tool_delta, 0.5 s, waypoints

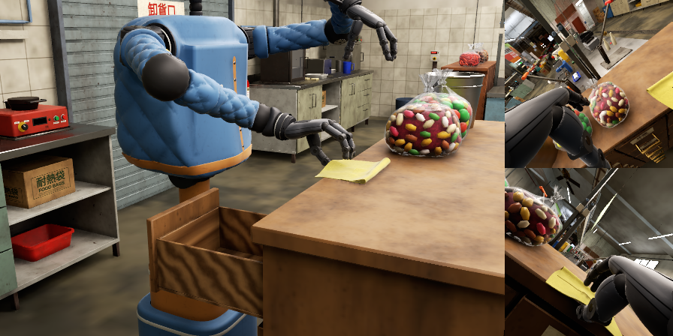R 200 276 1137, 56 77 -31, 67 -64 -37, 36, tips 17 19 124, 26 72 125, 6 71 125, -15 72 121. L 311 55 1401, 0 100 0, -88 0 48, 96, tips 17 13 122, 29 -106 123, 6 -107 125, -18 -107 121. Camera 1328, 0 25 97, 100 1 0

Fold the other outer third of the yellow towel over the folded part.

R500496495500500500482t500509500i499490500m500488500r501489500 L500500500500500500500
